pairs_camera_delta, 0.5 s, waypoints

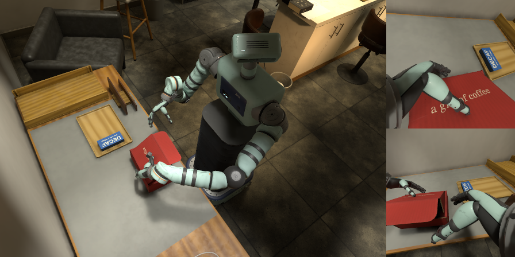R -157 -24 1293, 18 97 17, -98 17 3, 81, tips 13 -11 103, 18 89 104, 3 90 105. L -224 168 1225, -11 -36 93, 75 -64 -16, 81, tips 13 11 103, 18 -89 104, 4 -89 105. Base. Camera 1210, 9 -58 -81

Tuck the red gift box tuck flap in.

R: position x=+74 y=+5 z=-25 rotation rx=+11.0 ry=-2.8 rz=-18.2 grip=-1 thumb thumb_x=-1 thumb_y=+0 thumb_z=+0 index index_x=+0 index_y=+0 index_z=+0 middle middle_x=+0 middle_y=+0 middle_z=-1 | L: position x=+0 y=+0 z=+0 rotation rx=+0.0 ry=-0.1 rz=+0.1 thumb thumb_x=+0 thumb_y=-1 thumb_z=+1 index index_x=+0 index_y=+0 index_z=+1 middle middle_x=+0 middle_y=+0 middle_z=+0
